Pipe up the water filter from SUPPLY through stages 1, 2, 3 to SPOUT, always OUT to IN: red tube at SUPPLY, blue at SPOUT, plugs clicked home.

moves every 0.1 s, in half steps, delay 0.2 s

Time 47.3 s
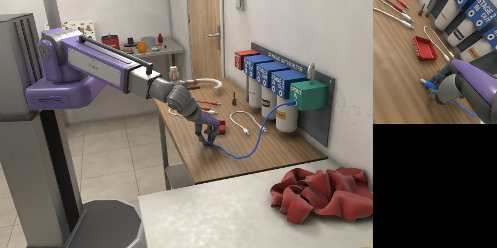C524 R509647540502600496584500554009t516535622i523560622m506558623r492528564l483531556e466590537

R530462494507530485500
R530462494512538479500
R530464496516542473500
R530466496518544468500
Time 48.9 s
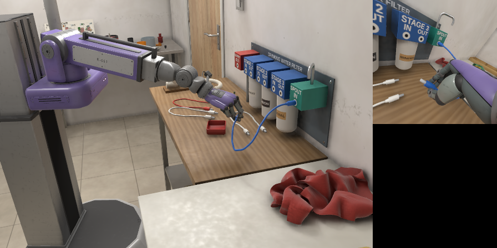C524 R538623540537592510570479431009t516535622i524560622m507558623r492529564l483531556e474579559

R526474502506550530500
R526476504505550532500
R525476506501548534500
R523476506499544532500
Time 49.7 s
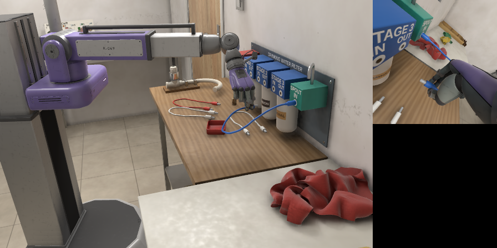C524 R546613541504600500518500402009t516535622i524560622m507558623r492529564l483531556e509564571

R500494498500506502500
R498496498
hold
R498498500
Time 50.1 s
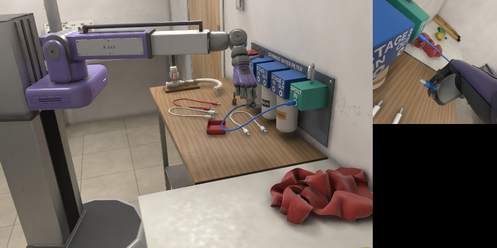C524 R547612541500600500509500400009t516535622i524560622m507558623r492529564l483531556e516561572

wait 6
R498498498
hold
hold
R500494498
R514480495500496498500
R533466491502492496500
R550462492502490494500
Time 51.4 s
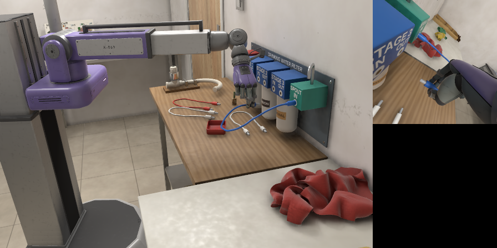C524 R548611541500600500509500400009t516535622i524560622m507558623r492529564l483531556e516561572

R558464495501488492500
R550476500500490494500
R538486503
R520492502
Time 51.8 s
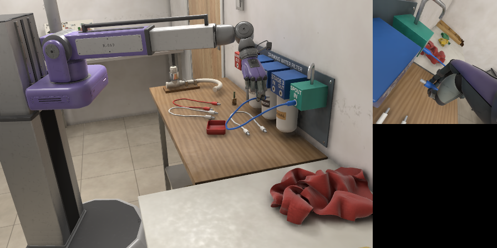C524 R559604540504600501517500402009t516535622i524560622m507558623r492529564l483531556e524555570

hold
hold
hold
hold
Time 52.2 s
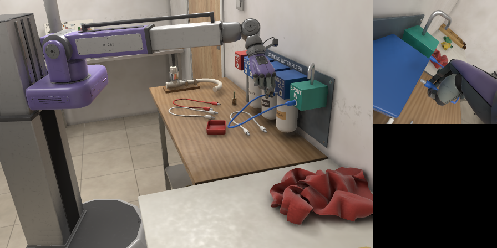C524 R563603540505600501518500402009t516535622i524560622m507558623r492529564l483531556e527554570

R498498500
R502498500502498498500
R506498502
R508498501
R510498503
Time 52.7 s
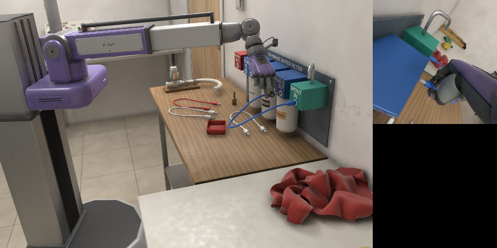C524 R563603540506600501519500402009t516535622i524560622m507558623r492529564l483531556e527554570

R508498501
R504498502
R502498500
R502498500
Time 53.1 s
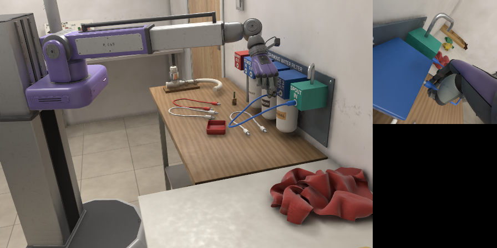C524 R566603541506600501519500402009t516535622i524560622m507558623r492529564l483531556e529554570

R506496502
R508496503
R510496503
R510498503
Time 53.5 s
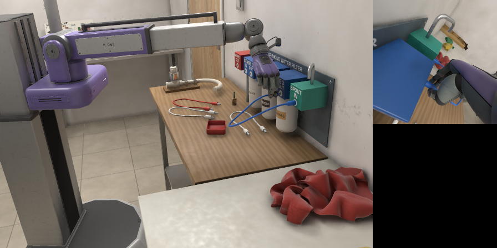C524 R567603541506600501519500402009t516535622i524560622m507558623r492529564l483531556e530554570

R510498503
R506498504
hold
R498498500
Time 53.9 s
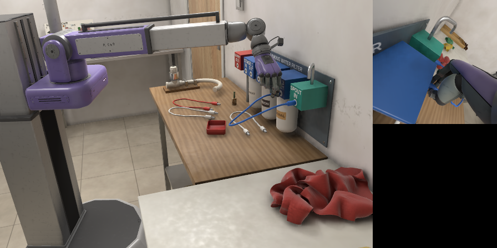C524 R568603541506600501519500402009t515535622i524560622m507558623r492529564l483531556e532554571

hold
hold
hold
hold
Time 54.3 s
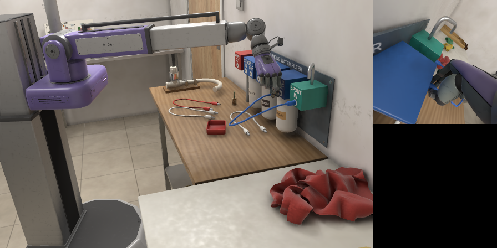C524 R568603541506600501519500402009t515535622i524560622m507558623r492529564l483531556e531554570

hold
R500498504t505534482i497483495m498481490r499500500l501500502
Rt509547466i495473489m497472483
R502498504t510549461i495471487m498470480r500500499
R502498506500498500500t510550460i495471486m499470480l501500501
R504498506i495470486
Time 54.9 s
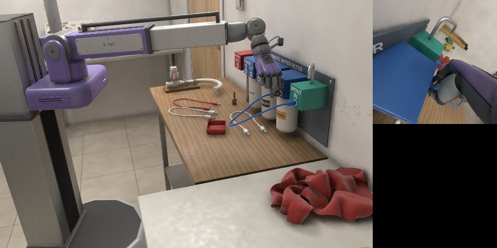C524 R568603541506600501519500402007t515536622i523559622m505557623r492529565l483531557e532554571

R509500507t510550460m498469480
R513502509l501500500
R517502513
R519502515i495469485m498467478
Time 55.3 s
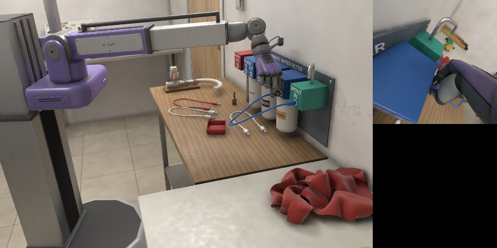C524 R569603542505600501520500402007t515537621i523560622m506558624r492529565l483531557e532554571

R519502515
R517502517
R519502516
hold
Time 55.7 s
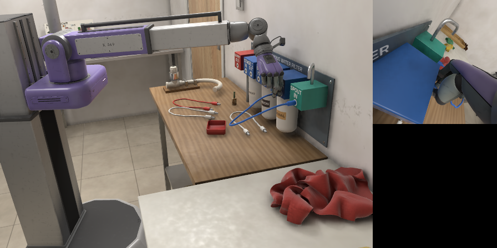C524 R570603542505600501519500402007t514538621i523561622m505558624r492529564l483531557e534555572

hold
R509500509
R500500504
R496498500
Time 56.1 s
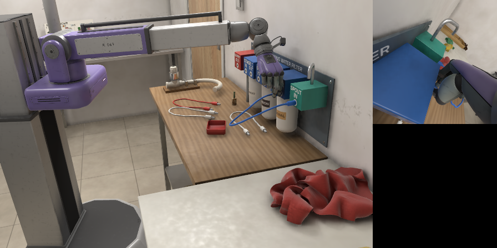C524 R570603542505600501519500402007t514538621i523561623m505559624r492529564l483531557e534555572

R494498498
R494498500
hold
hold
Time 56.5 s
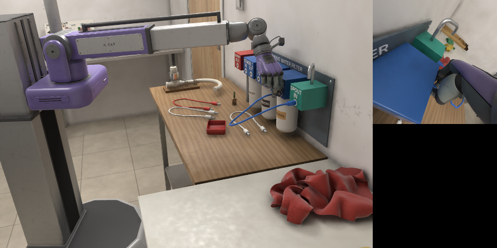C524 R570603542506600501520500402007t515537621i523561622m506558624r492529564l483531557e532554571

R498496500 B500500500
hold
hold
hold
R498498500
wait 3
Rt509549461i495469486m497468479l500500501
Rt506536477i497480492m499480487r499500503l501500503
Rt501506495i499501499m500502496l500500509
Rt499484501i501514501m500517499r499502508l500500510
Rt499480501i500515500m501518499r500501506l499502510
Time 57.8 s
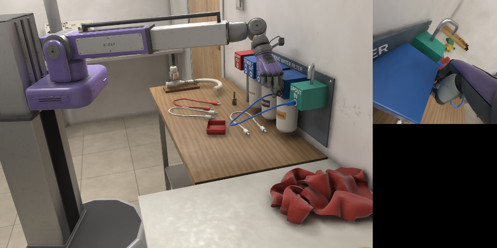C524 R570603542506600501520500402007t516537621i524561623m506558624r492529566l483531558e532554571

Rt499480501i500514500m500515500
Rt500492500i499505500m500505500r500501503l500502505
Rt500499500r499501503l500501502
R496496498i500498500m500499500r499501503
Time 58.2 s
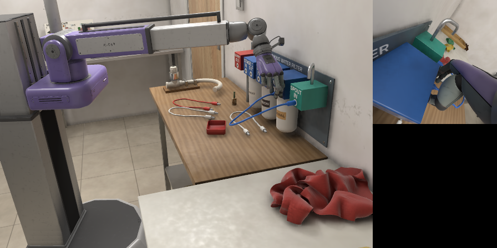C524 R570603542506600501520500402041t515520622i524576623m506576623r492530574l482532568e532554571

R488492495m500499500l501500501
R473486492l501500501
R453474488
R439466491500498496500
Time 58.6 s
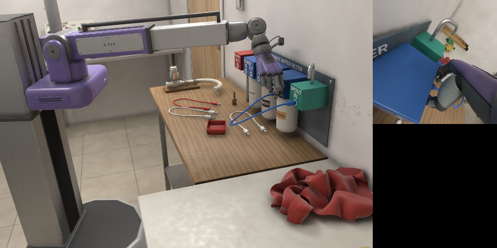C524 R568602542506600501520500402042t515519622i524576623m506576623r491531578l482532570e530553571

R441468517495492484500
R452476548490484471500
R459490565485478459500
R462504571482474451500
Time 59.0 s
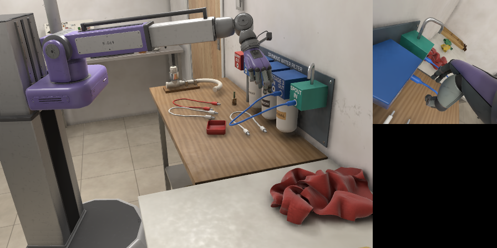C524 R558596543514599499524496403042t515519622i524576623m506576623r491531579l482532571e513551575

R464516575482474451500
R466524581483472457500
R467534589481470465500
R468542595482468475500
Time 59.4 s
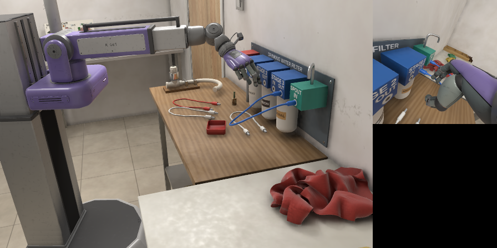C524 R551598559546588492536473411042t515519622i524576623m506576623r491531579l482532571e487564589

R472548599485466489500
R476552600488466499500
R480554598488466503500
R482556598487466507500
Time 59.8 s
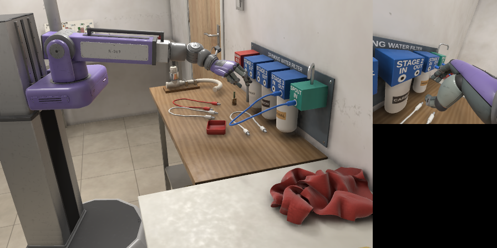C524 R546607580560580494551456426042t515519622i524576623m506576623r491531579l482532571e473578600

R485554593487468519500
R491552587490470531500
R494550579489470539500
R498548572490472545500
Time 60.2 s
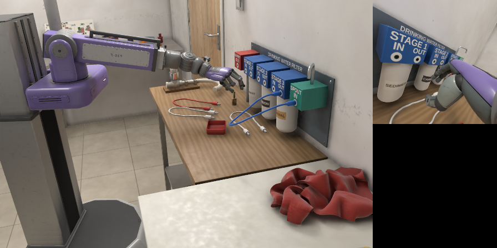C524 R542619601553585500571456445042t515519622i524576623m506576623r491531579l482532571e471584610

R503546568488472551500
R505544566490472551500
R507542562492474547500
R508538552493478537500
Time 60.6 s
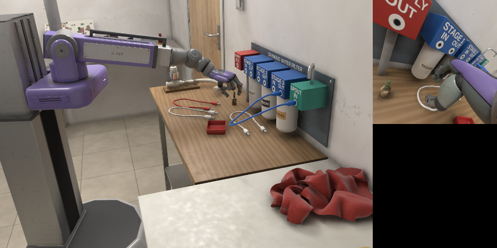C524 R541630617523597500591479465042t515519622i524576623m506576623r491531579l482532571e481582619

R509528535496482522500
R506518520499488512500
R501508508
hold
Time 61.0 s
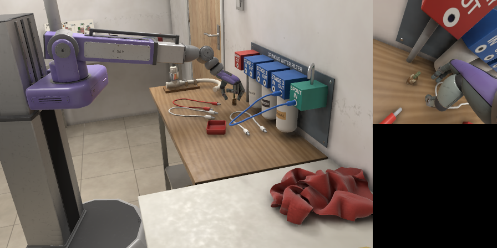C524 R542637626502600497598498478042t515519622i524576623m506576623r491531579l482532571e489583624

hold
hold
hold
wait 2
R502504506t500501500i500499500m500498500
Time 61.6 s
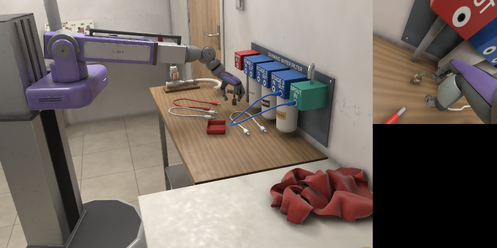C524 R542638627499600497598500480042t515519622i524576623m506576623r491531579l482532571e491583624

R507510515500498500500i500501500m500500501
R508514521t501505499i500498500m500498500r500499498l501500499
R506514526t500501500i500499500m500499500r500500499l501500500
R506512528498500498500t500499500i500500501
R506508526t500503500i500499500m500497499r500500499l501500500
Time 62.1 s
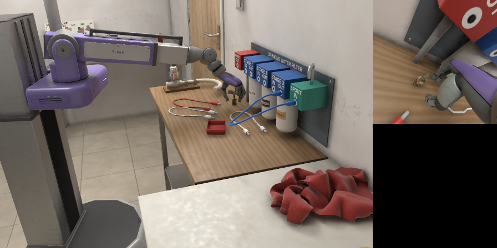C524 R544641631499600497598500481038t515521621i524575623m506575623r491531578l482532570e493586628

R504506522500500500500t500500501m500499500r501500500l500500501
R501504518t500501500i500497499m500499500r500500499
R501502512t500505499i500495500m500498500r500499497l501500499
R500498506t500502500i500499500m500499500r499500500l501500500
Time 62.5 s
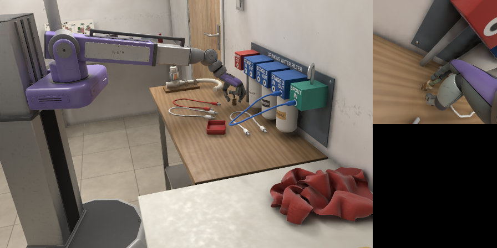C524 R545643637499600496598500481036t515522622i524573623m506573623r492531578l482532570e494588633

R500498502t500506499i500498500m500497499r500499498l501500498
Rt500498500i500502500m500501500r500500501l500501501
hold
Rt500496501
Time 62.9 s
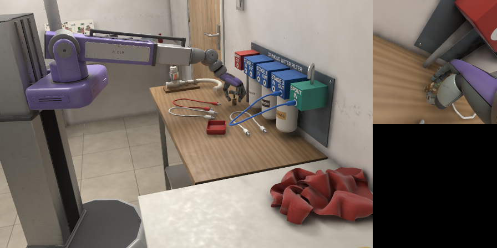C524 R546644638499600496598500481031t515525621i524571623m506571622r491531577l482532569e495588634

Rt500500501i500499500m500499501
Rt500504500i500496500m500496500
Rt500505500i500496500m500495500
Rt500505500i500495500m500495500
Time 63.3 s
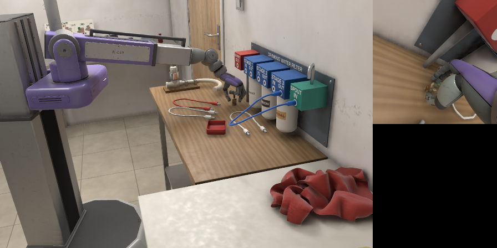C524 R546644638499600496598500481031t515524622i524571623m506571623r491531578l482533570e495588634

Rt500504500i500495500m500495500
Rt500504500i500495500m500495500
Rt500504500i500495500m500495500
Rt500504500i500495499m500495500
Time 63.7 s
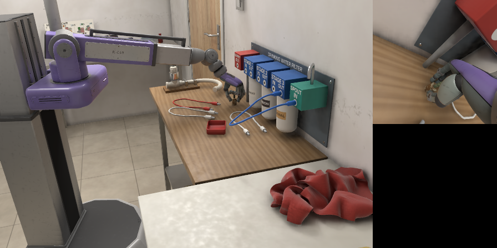C524 R546644638499600496598500481019t515530622i524564623m506564623r491531578l482533570e495588634

Rt499500500i500495499m500497500
Rt500502499i500499500m500499499
Rt501508498i499499500m500498499r500500498l501499499
Rt501512496i499498499m500496498r500499496l502499496
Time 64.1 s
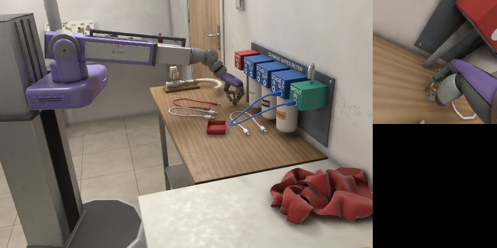C524 R546644638499600496598500481016t515530622i524561622m506561623r491531578l482533570e495588634

Rt501510497i499496499r500499496
Ri499494499m500494498r500499496l502499496
Rr500499496l501499496
Rr500499496l501499496
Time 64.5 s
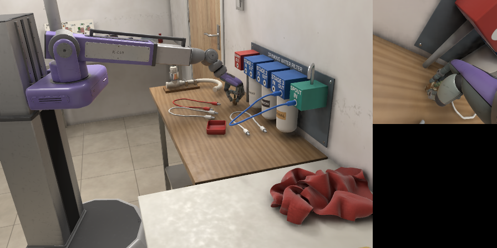C524 R546644638499600496598500481014t516533622i524562623m506562623r492530575l483531566e495588634

Rr500499496l501499496
R498496498i500496499r500499496l501500496
R496490494r500499496
R493482491502502500500r500499496
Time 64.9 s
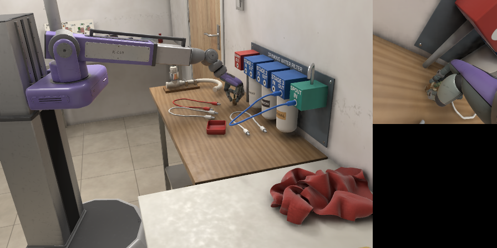C524 R546643638499600496598500481014t515532622i524561623m506561623r492529570l484530560e494588634

R488474479502508500500r500500496l500500498
R483470463500512500500
R476470448500516500500
R473472434500522500500r500500497l500501500
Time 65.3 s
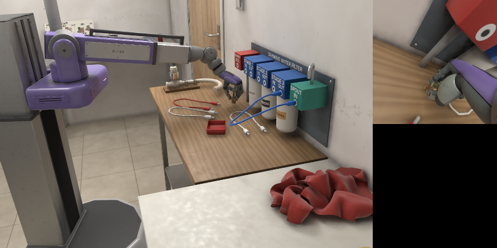C524 R544640635499600497597500478014t515532622i524561623m506561623r492528567l484530557e493585632

R469476420500526500500
R467480410500530500500
R464482405500532500500
R466484404498530500500
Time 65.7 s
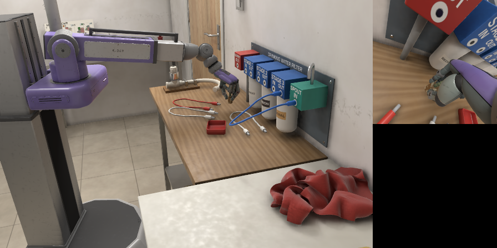C524 R537634618499600498591500459014t515532622i524561623m506561623r492528565l483531556e487580621

R466488404498530500500
R466492402498530500500
R466494400500528502500
R466494398500526502500
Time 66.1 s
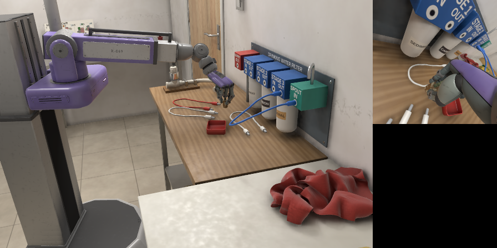C524 R530632598499600498580500440014t515532622i524561623m506561623r492528565l483531556e481578609

R466496400498524500500
R466496400498524500500
R468498400498522500500
R468500398498518500500
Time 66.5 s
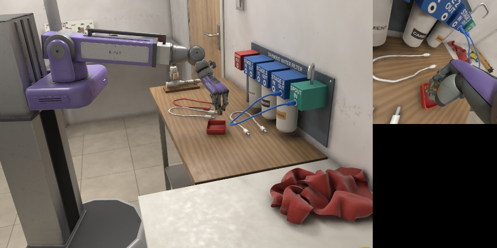C524 R523631579498600498569500428014t515532622i524561623m506561623r492528565l483531556e478577598

R468502396498516500500
R468502396500514500500
R470504396500510500500
R470506396498506500500
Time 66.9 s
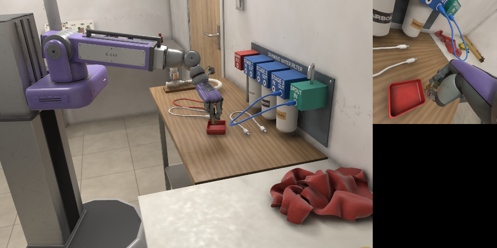C524 R516631555498600499558500418014t515532622i524561623m506561623r492528565l483531556e473577579

R474510396498502500500
R476512398498496500500
R482514397498490500500
R488518397498488500500
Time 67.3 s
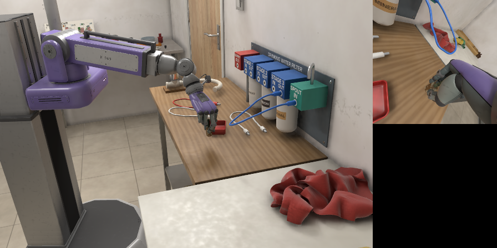C524 R510633533498600499557500418014t515532622i524561623m506561623r492528565l483531556e468579562

R501522410498488500500
R512524427498488500500
R520522450500492500500
R524518470500496500500
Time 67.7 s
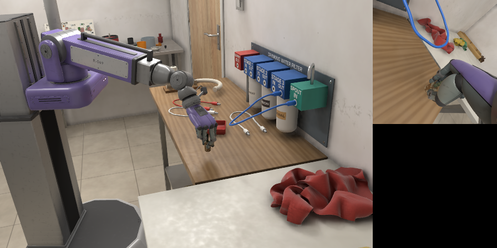C524 R509638514497600498564500423014t515532622i524561623m506561623r492528565l483531556e468583545

R521512484
R515506493
R508502497
hold
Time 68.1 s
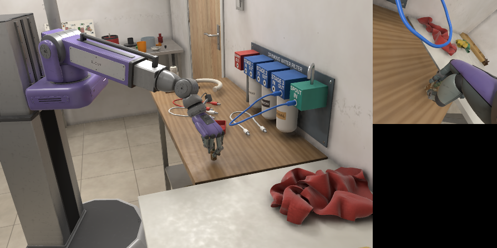C524 R513641510497600498566501424014t515532622i524561623m506561623r492528565l483531556e472585541

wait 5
R500500500
Rt502510497i499496499r500501498
hold
hold
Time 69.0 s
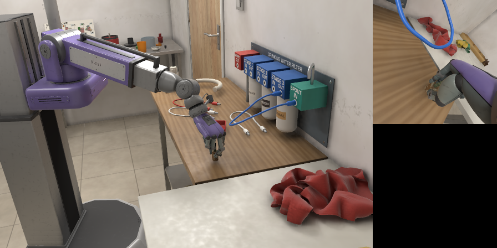C524 R514642510497600498565500424014t516532622i524561623m506561623r492529564l483531556e473586541

R500502502
R502504502
R502506502
R502506500
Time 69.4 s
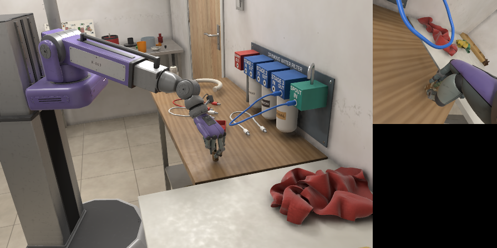C524 R515642510497600498565500424014t516532622i524561623m506561623r492529564l483531556e473586541

R502504500
R500502500
hold
R498500500
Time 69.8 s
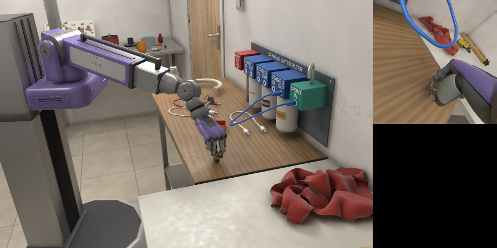C524 R515643510497600498565500424014t516532622i524561623m506561623r492529564l483531556e474587541

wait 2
Rt500507498i499497499m500496498
Rt500502500i500499500m500499500r500500499
Rt500499500i500501500m500501500r500500501l500500501
Rr499500500l500500499
Rt500499500i500501500m500501500r500500499l500500499
